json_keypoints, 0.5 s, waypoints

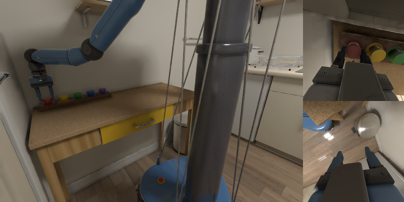R 382 -330 820, 10 0 -99, 99 -1 10, 70. L 355 729 822, 7 2 -100, 29 -96 0, 47. Base. Camera -542 400 1078, 89 -29 -36, -31 -95 -2
{"right": {"points": [369.9, -329.8, 939.4, 337.2, -329.2, 815.5, 426.6, -329.9, 824.5]}, "left": {"points": [346.1, 726.1, 942.0, 364.5, 696.7, 822.4, 344.9, 760.4, 822.3]}, "base": [0.0, 0.0, 0.000]}

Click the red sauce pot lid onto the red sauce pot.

{"right": {"points": [369.9, -329.9, 939.4, 337.2, -329.3, 815.5, 426.6, -329.9, 824.5]}, "left": {"points": [346.6, 726.2, 935.4, 364.0, 699.7, 815.7, 346.2, 757.7, 815.7]}}
